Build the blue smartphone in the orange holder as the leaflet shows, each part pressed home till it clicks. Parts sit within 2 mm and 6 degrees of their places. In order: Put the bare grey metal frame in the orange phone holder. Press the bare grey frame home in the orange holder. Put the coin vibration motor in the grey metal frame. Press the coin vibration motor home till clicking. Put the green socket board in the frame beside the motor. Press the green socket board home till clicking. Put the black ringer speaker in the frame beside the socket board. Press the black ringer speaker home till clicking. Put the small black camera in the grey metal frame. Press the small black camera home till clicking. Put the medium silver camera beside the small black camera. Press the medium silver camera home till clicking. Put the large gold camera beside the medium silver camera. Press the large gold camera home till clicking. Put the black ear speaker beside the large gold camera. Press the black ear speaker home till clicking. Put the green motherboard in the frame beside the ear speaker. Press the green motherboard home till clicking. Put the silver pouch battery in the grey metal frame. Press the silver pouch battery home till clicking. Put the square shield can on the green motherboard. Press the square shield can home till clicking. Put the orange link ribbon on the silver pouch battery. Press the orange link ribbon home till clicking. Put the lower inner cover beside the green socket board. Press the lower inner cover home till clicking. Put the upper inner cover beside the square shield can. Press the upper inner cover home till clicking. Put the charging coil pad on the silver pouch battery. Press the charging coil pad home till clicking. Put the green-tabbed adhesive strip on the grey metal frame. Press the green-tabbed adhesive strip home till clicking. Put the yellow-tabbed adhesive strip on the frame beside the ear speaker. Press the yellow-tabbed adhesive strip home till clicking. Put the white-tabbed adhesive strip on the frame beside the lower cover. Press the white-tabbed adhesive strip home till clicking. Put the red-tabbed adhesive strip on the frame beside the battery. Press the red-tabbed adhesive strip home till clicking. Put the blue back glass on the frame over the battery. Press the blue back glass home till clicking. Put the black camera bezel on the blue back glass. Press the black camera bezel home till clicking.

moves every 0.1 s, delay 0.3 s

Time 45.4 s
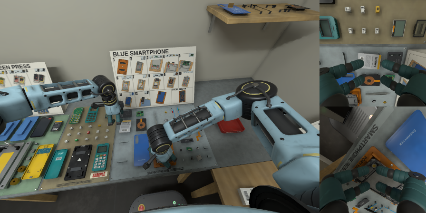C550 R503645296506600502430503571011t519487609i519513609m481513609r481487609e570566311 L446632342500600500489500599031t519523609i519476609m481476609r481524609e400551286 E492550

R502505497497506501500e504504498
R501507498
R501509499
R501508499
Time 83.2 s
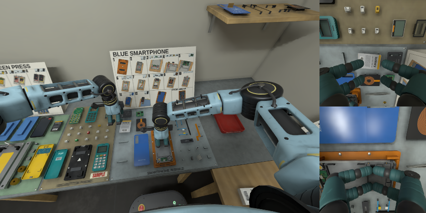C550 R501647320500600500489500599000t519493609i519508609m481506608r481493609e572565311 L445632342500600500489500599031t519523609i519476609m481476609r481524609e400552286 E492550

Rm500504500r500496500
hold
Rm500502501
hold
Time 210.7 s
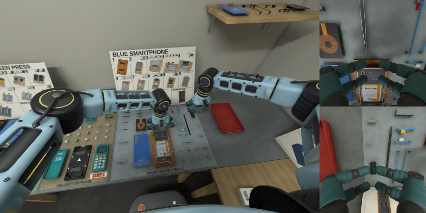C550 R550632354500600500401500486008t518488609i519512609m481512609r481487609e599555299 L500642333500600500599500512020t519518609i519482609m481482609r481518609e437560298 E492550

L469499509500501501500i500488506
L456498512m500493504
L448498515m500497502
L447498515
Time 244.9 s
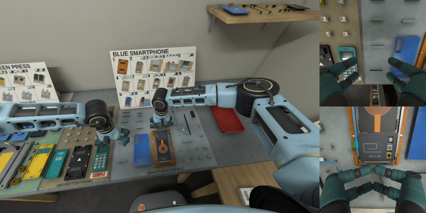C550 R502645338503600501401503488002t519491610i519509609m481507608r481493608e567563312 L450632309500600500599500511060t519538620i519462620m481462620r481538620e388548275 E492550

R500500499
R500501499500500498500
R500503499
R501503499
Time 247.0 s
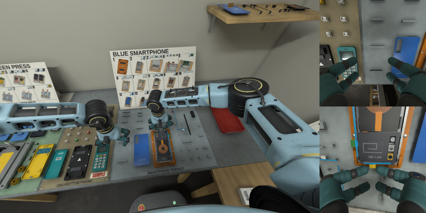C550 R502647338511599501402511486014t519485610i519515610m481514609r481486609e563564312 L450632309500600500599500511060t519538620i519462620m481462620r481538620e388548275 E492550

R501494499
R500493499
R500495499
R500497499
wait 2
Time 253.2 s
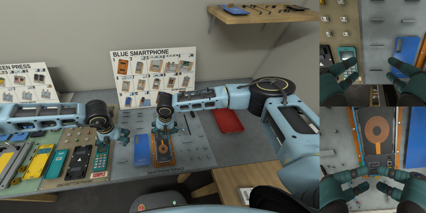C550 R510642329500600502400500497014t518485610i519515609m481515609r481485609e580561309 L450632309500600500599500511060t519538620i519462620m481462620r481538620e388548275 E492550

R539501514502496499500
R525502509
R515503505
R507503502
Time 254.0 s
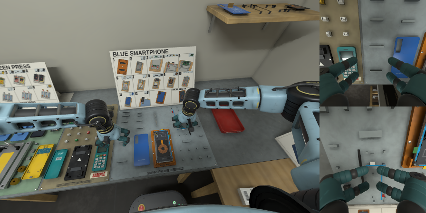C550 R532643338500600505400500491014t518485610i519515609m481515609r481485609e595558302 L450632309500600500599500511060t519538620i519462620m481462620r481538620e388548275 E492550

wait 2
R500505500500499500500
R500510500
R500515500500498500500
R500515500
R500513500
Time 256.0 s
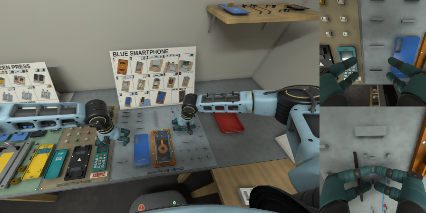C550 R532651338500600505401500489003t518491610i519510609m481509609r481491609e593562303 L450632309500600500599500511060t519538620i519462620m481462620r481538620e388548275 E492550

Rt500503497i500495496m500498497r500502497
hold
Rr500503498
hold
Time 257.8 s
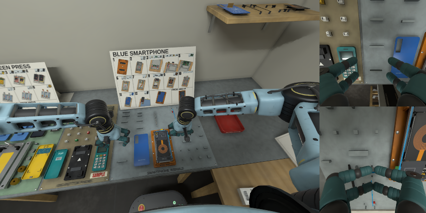C550 R522643322500600506401501489002t519492610i519510610m481507608r481494608e592560304 L450632309500600500599500511060t519538620i519462620m481462620r481538620e388548275 E492550

R472500449e471508512
R478502461e475509509
R485504472r500501499
R492506484m500499499
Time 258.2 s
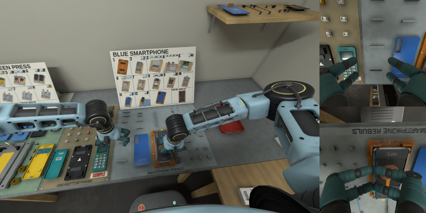C550 R511642302500600506401501489002t519492610i519510610m481507608r481494608e583563308 L450632309500600500599500511060t519538620i519462620m481462620r481538620e388548275 E492550

R497507492t500502499i500496497m500499500
hold
R500503499500500501500
hold
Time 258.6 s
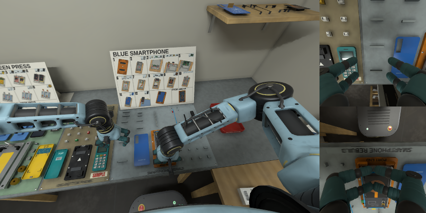C550 R507644295500600505401501489002t519492610i519510610m481507608r481494608e577565309 L450632309500600500599500511060t519538620i519462620m481462620r481538620e388548275 E492550

R500500499
hold
hold
hold
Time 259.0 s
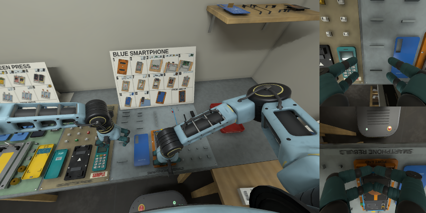C550 R507645294499600505401500489002t519492610i519510609m481507608r481494608e577566309 L450632309500600500599500511060t519538620i519462620m481462620r481538620e388548275 E492550

R501501499500500499500
R502503499500501498500
R502504499
R502503499
R501502499
hold
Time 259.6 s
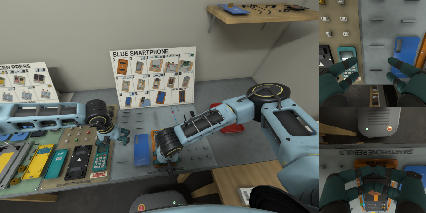C550 R507646294501600505401501489002t519492610i519510609m481507608r481494608e577566309 L450632309500600500599500511060t519538620i519462620m481462620r481538620e388548275 E492550

R500501499
hold
hold
hold
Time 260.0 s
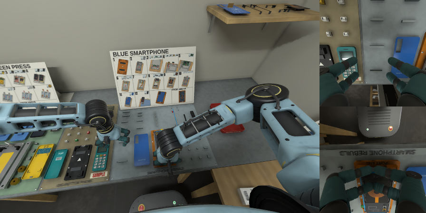C550 R507646294501600505401502490002t519492610i519510609m481507608r481494608e576566309 L450632309500600500599500511060t519538620i519462620m481462620r481538620e388548275 E492550

Ri500497498
Rt500501500i500499500m500499500r500501500
Rt500499500i500501500m500501500r500499500
Rt500496500i500504500m500504500r500497500
Rt500494500i500506500m500506500r500494500
Rt500494500m500506500r500493500
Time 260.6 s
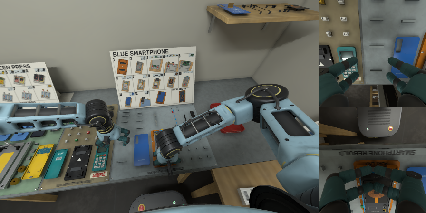C550 R507647294501600505401502490003t519492610i519510610m481507609r481493609e576567309 L450632309500600500599500511060t519538620i519462620m481462620r481538620e388548275 E492550

Rt500496499i500502499
Rt500499499m500503500
hold
R501499499
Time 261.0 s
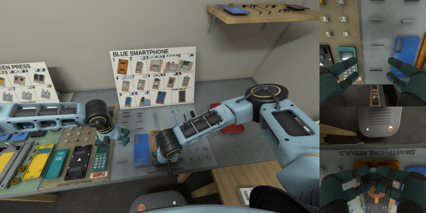C550 R507647294501600505401502490014t519485610i519515610m481513609r481487609e576567309 L450632309500600500599500511060t519538620i519462620m481462620r481538620e388548275 E492550

R501498499
R501495499
R500493499
R500494499
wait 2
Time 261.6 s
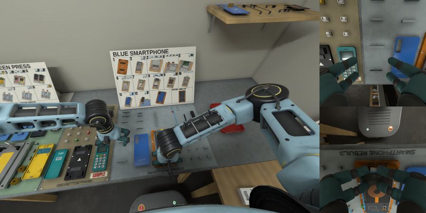C550 R507646294501600505401502490014t519485609i519515609m481515609r481486609e577566309 L450632309500600500599500511060t519538620i519462620m481462620r481538620e388548275 E492550

hold
R499500492499499500500
R498500484497499500500
R497501479496499501500
R496501480496500501500
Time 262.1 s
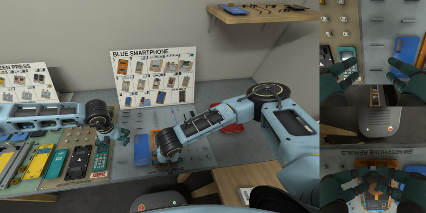C550 R507645294501600505401502490014t519485609i519515609m481515609r481486609e577566310 L450632309500600500599500511060t519538620i519462620m481462620r481538620e388548275 E492550

R498503486
R499505493
R500507498
R500508499
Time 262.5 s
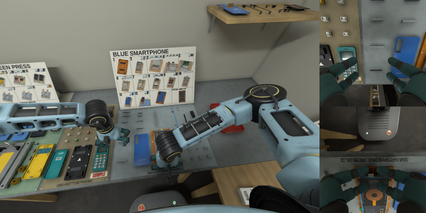C550 R506645289500600502401501489014t519485609i519515609m481515609r481486609e575567310 L450632309500600500599500511060t519538620i519462620m481462620r481538620e388548275 E492550

R501508499
R501509499m500500501
R501508499r500499502
Rm500501503
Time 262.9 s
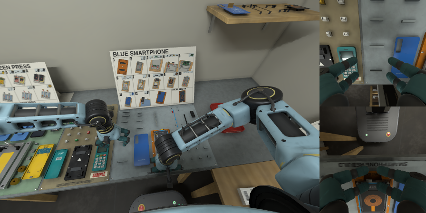C550 R506647287500600501401500489014t519485609i519515609m481514608r481486608e575569309 L450632309500600500599500511060t519538620i519462620m481462620r481538620e388548275 E492550

Rr500499504
R502504499m500502505r500498505
R502497499
R502488499m500502505r500498505
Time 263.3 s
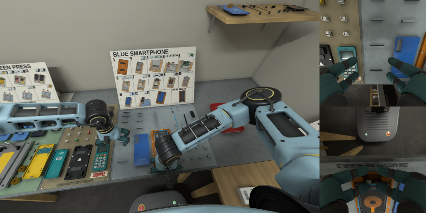C550 R505648287500600502401500489014t519485609i519515609m481514606r481486606e574569310 L450632310500600500599500511060t519538620i519462620m481462620r481538620e388548276 E492550

R501483499r500497505
R501480499m500501501r500499501
R501486499m500499499r500501499e501489502
Rm500499498r500501498
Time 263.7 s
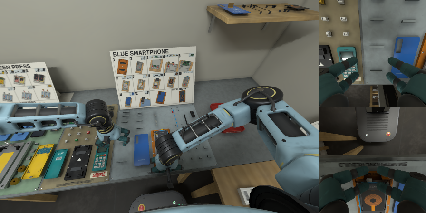C550 R506644287500600501401500489014t519485609i519515609m481516611r481485611e575568309 L450632309500600500599500511060t519538620i519462620m481462620r481538620e388548275 E492550

hold
hold
Rr500500499
R500500499
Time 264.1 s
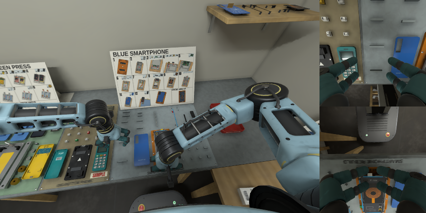C550 R506641287500600501401500489014t519485609i519515609m481515610r481485610e575565310 L450632309500600500599500511060t519538620i519462620m481462620r481538620e388548275 E492550

hold
R501500503t500501499i500499499m500498499r500502499
R503500511t500503498i500495498m500495497r500505497
R507501526500499500500t500501499i500498499m500498499r500502499
R511501542t500503498i500495497m500495497r500505497
R514502557t500500501i500500501m500499500r500500501
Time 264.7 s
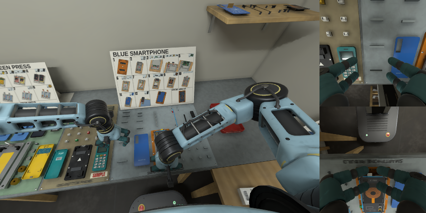C550 R506641287500600500401500489013t519486609i519515609m481514609r481485609e575565310 L450632309500600500599500511060t519538620i519462620m481462620r481538620e388548275 E492550

R516502566t500502500i500497499m500497499r500503499
R517502571t500499501i500502502m500503502r500498502
R518502572500499500500t500499501i500502502r500498502
R518501573m500503502e502495500
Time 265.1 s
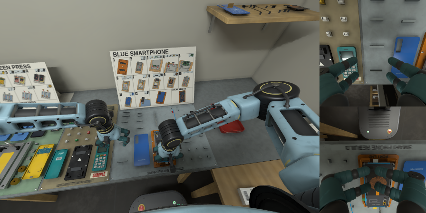C550 R509642300500600500401500488007t518488607i519511607m481510607r481490607e581563309 L450632309500600500599500511060t519538620i519462620m481462620r481538620e388548275 E492550

R518502573e496497502
R517501572501499500500e490499504
R516501568e486502505
R514501559e484505505
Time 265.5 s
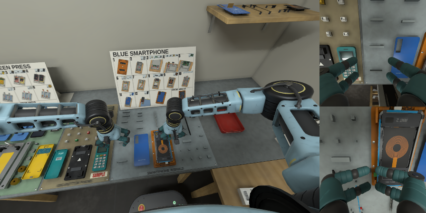C550 R516643328500600499401500487009t519487609i519512609m481512609r481488609e584561308 L450632309500600500599500511060t519538620i519462620m481462620r481538620e388548275 E492550

R511502546e485505504
R508503532e487505503
R505504519e489503503
R502504510
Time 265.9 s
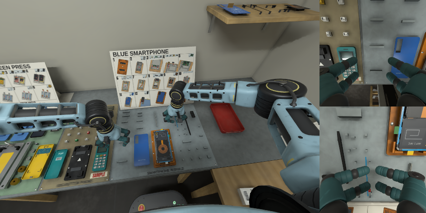C550 R521643350500600498401500486010t519487609i519513609m481513609r481488609e579562309 L450632309500600500599500511060t519538620i519462620m481462620r481538620e388548275 E492550

hold
hold
hold
hold
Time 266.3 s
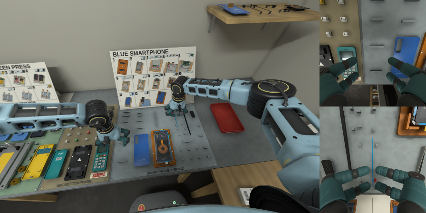C550 R523645358500600499401500486010t519487609i519513609m481513609r481488609e576563310 L450632309500600500599500511060t519538620i519462620m481462620r481538620e388548275 E492550

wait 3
R500507499
R500515499
R500520499
R500519499
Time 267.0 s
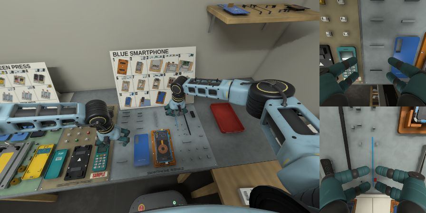C550 R523645358500600500401500486010t519487609i519513609m481513609r481488609e576563310 L450632309500600500599500511060t519538620i519462620m481462620r481538620e388548275 E492550

R501514499
R501509499
R501505499
R500502499501500501500
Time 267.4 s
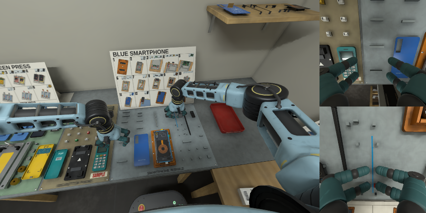C550 R523651358500600499401500486010t519487609i519513609m481513609r481488609e574567310 L450632309500600500599500511060t519538620i519462620m481462620r481538620e388548275 E492550

hold
hold
hold
Rt500504501i500496501m500495501r500504501
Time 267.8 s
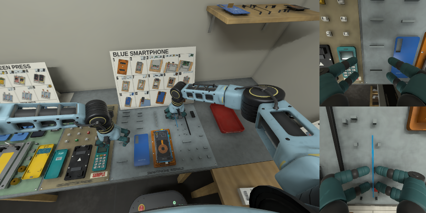C550 R523653358500600500401500486009t519487609i519512609m481513609r481488609e574568310 L450632309500600500599500511060t519538620i519462620m481462620r481538620e388548275 E492550

hold
Rt500505500i500495500m500495500r500505500
Rt500505500i500495500m500495500r500505500
Rt500501500i500499500m500499500r500501500
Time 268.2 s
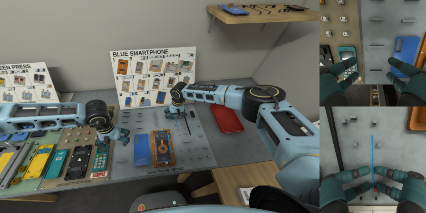C550 R523653358500600500401500486006t518489609i519511609m481511609r481489609e575568310 L450632309500600500599500511060t519538620i519462620m481462620r481538620e388548275 E492550

Rt500501500i500498499m500498499r500502499
Ri500498499m500497499r500502499
hold
R503501498500501500500
R506501497500503500500m500498499
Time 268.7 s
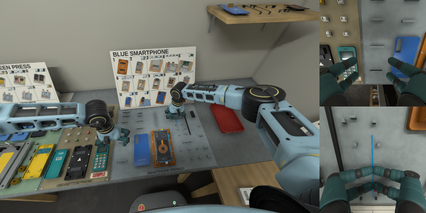C550 R523653358500600500401500486000t518493608i519507608m481506609r481493608e575568310 L450632309500600500599500511060t519538620i519462620m481462620r481538620e388548275 E492550

R510501496500505500500
R512501496500506500500
R510501496500505500500t500501500
R507501497
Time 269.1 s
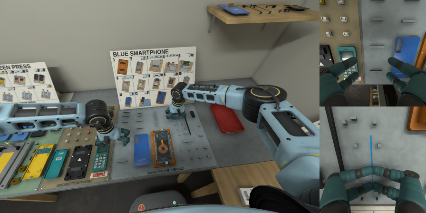C550 R524653358500600500401500488000t518494608i519506608m481505608r481494608e575567309 L450632309500600500599500511060t519538620i519462620m481462620r481538620e388548275 E492550

hold
Ri500498499
Rr500501499
hold
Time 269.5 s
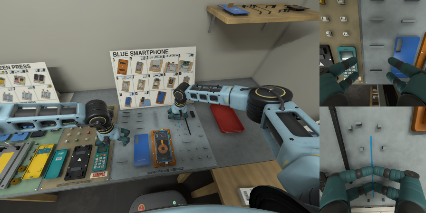C550 R526653357500600500400500493000t518494608i519507608m481505608r481494608e578567309 L450632309500600500599500511060t519538620i519462620m481462620r481538620e388548275 E492550

hold
R501500499t500499500i500499500
R501499499t500496500i500503500m500504500r500497500
R501498499t500493501i500507501m500508501r500493501
R501496499t500493501i500508501m500509501r500492501
R500493499t500494501
R500490499t500497500
R500491499t500499500m500501500
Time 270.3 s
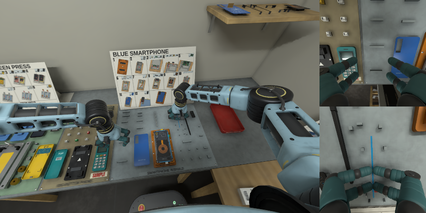C550 R527653357500600500400500493005t518489609i519510609m481510609r481490609e578567308 L450632309500600500599500511060t519538620i519462620m481462620r481538620e388548275 E492550

hold
hold
hold
R501497500500504500500
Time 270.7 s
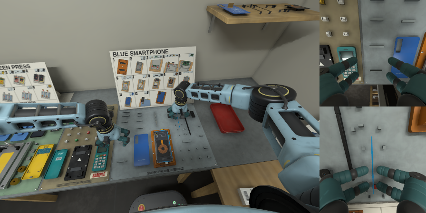C550 R526650357500600500400500493014t518485609i519515609m481515609r481486609e579566308 L450632309500600500599500511060t519538620i519462620m481462620r481538620e388548275 E492550

R501493501501509500500
R501492503501520500500
R501492505502530499500e498495501
R500493507503538499500e494495503
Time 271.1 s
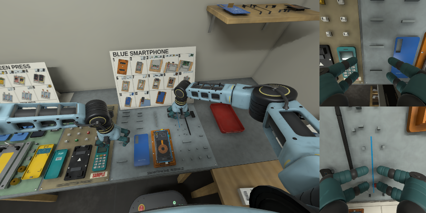C550 R527649357500600501400500497014t518485609i519515609m481515609r481486609e579565308 L450632309500600500599500511060t519538620i519462620m481462620r481538620e388548275 E492550

R500493508503542499500e492496504
R500494508503545499500e492498503
R501494508503546498500
R500494509503546498500
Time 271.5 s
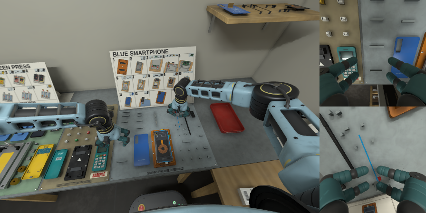C550 R527647359501600503407500537014t518485609i519515609m481515609r481486609e579564309 L450632309500600500599500511060t519538620i519462620m481462620r481538620e388548275 E492550

R500494509502545498500
R500495508502543498500
R501495507502539497500
R501496506502532498500e486499504
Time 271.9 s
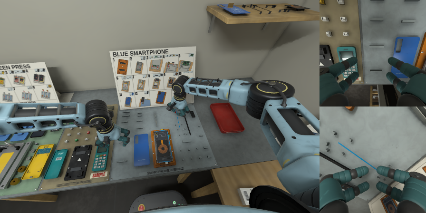C550 R527645363506600504440500580014t518485609i519515609m481515609r481486609e575564310 L450632309500600500599500511060t519538620i519462620m481462620r481538620e388548275 E492550

R500498504501524498500
R500500502501516499500
R500502501500510499500
R501502500
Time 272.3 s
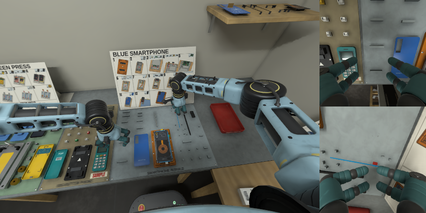C550 R527644365510600502474500597014t518485609i519515609m481515609r481486609e572564311 L450632309500600500599500511060t519538620i519462620m481462620r481538620e388548275 E492550

hold
hold
hold
hold
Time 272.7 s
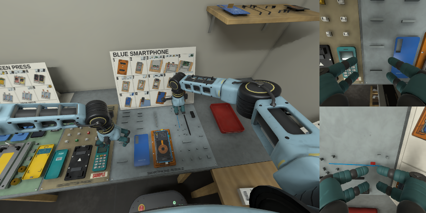C550 R527645366511599501486501599014t518485609i519515609m481515609r481486609e570565311 L450633309500600500599500511060t519538620i519462620m481462620r481538620e388548275 E492550

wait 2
R501504499501502500500
R502509499501504501500
R503514499501504501500
R503516499500504501500
R503514499
R502511499
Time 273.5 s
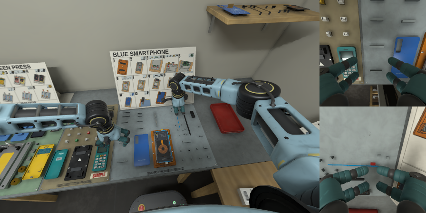C550 R528647366511599501489500599014t518485609i519515609m481515609r481486609e570566311 L450633309500600500599500511060t519538620i519462620m481462620r481538620e388548275 E492550

R502507499
R501505499
hold
hold
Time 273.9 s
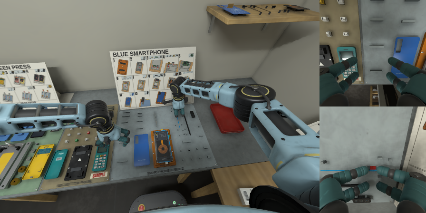C550 R528651366510599501491500600014t518485609i519515609m481515609r481486609e569568311 L450633309500600500599500511060t519538620i519462620m481462620r481538620e388548275 E492550

hold
Rt500505500i500495500m500495500r500505500
hold
Rt500505500i500495500m500495500r500505500
Rt500505501i500495501m500495500r500505500
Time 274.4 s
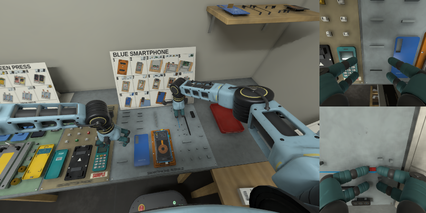C550 R528653366510600501491500600013t518485609i519515609m481514609r481486609e568569311 L450633309500600500599500511060t519538620i519462620m481462620r481538620e388548275 E492550

Rt500505501i500495501m500495500r500505500
Rt501500500i500499500m500497500r500503500
Rt500501498i500497497m500499498r500502498
Rt500502497i500496496m500498497r500502497
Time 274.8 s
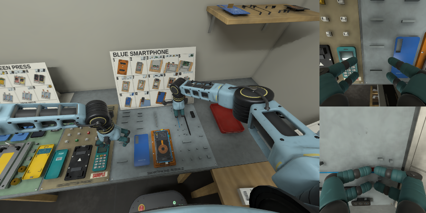C550 R528653366510600501491500600002t518491610i519510609m481508609r481492609e569569311 L450633309500600500599500511060t519538620i519462620m481462620r481538620e388548275 E492550

Rt500504498i500495497m500497497r500503497
hold
hold
R501497499
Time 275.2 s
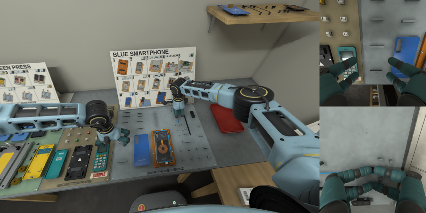C550 R528653366510600501491500600003t519491609i519509609m481507608r481494608e568569311 L450633309500600500599500511060t519538620i519462620m481462620r481538620e388548275 E492550

R501493498
R499483496
R494475491
R482474475e510484501
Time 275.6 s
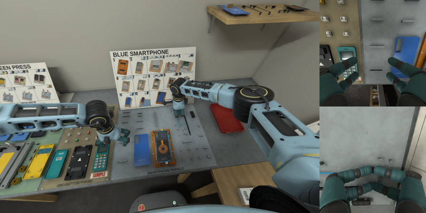C550 R528652366510600501491500600002t519492610i519510610m481506608r481494608e569568311 L450633309500600500599500511060t519538620i519462620m481462620r481538620e388548275 E492550

R471479458e508485501
R461487445500499499500
R457492440
R455496438499498500500
